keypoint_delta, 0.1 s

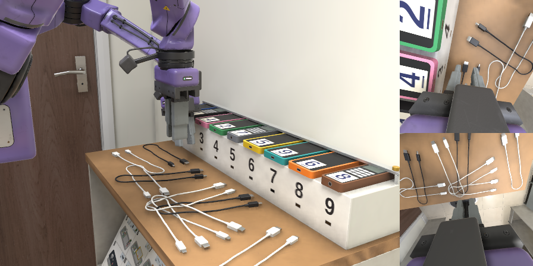R -44 210 749, 0 100 0, 47 0 -88, 14. L -41 321 1049, 11 98 -18, -85 0 -53, 27. Base. Camera 387, 0 27 96, 100 0 0

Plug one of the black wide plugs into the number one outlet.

R500500500 L499510502498500504499500503 B500500500
